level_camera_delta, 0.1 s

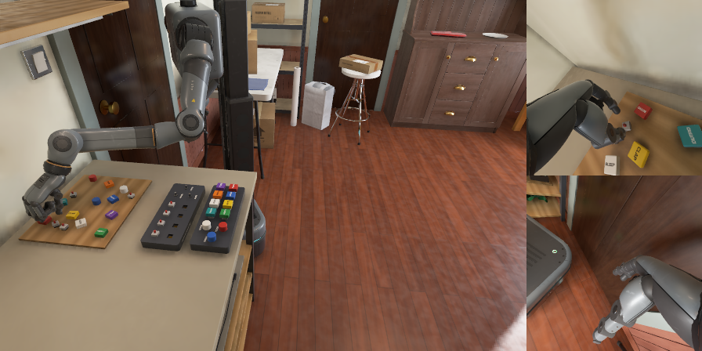R -395 900 1676, 23 97 8, -90 25 -35, 96, tips 17 -13 122, 29 106 123, 6 107 125, -18 107 121. L -607 612 661, 0 100 -1, 56 1 83, 14, tips 17 -25 123, 25 -68 125, 6 -44 75, -13 -40 67. Base. Camera 1468, 0 58 82, 100 -1 0

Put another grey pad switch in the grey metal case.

R500500500 L501506500500500500501t500500500i500500500m500500500r500500501 B500500500
